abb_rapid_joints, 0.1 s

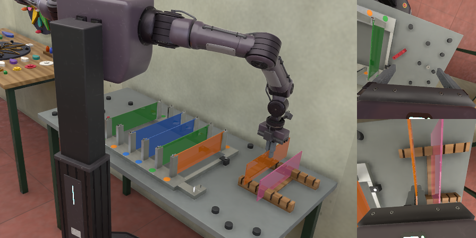R joints 74 82 -114 82 -50 3 -74, 353 -548 118, 0 0 -100, -25 -97 0, 4. L joints 112 77 -126 116 -75 -2 126, 384 356 267, 0 0 -100, 3 100 0, 110. Torso joints 866. Base. Camera -997 -835 891, 80 42 -44, 48 -87 6
T_ROB_R: MoveAbsJ [74.2,82.0,-113.5,82.0,-50.5,2.8,-73.7], vmax, fine, tool0;
T_ROB_R: g_MoveTo 4.2;
T_ROB_L: MoveAbsJ [112.1,76.6,-126.3,116.2,-74.6,-2.0,126.2], vmax, fine, tool0;
T_ROB_L: g_MoveTo 110.0;
Set_torso [866.2];
Set_base [0.0,0.0,0.0];

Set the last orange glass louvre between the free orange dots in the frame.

T_ROB_R: MoveAbsJ [78.9,87.1,-109.3,87.6,-59.3,0.6,-74.4], vmax, fine, tool0;
T_ROB_R: g_MoveTo 0.0;
T_ROB_L: MoveAbsJ [112.1,76.6,-126.3,116.2,-74.5,-2.0,126.2], vmax, fine, tool0;
Set_base [-0.1,-0.1,0.0];
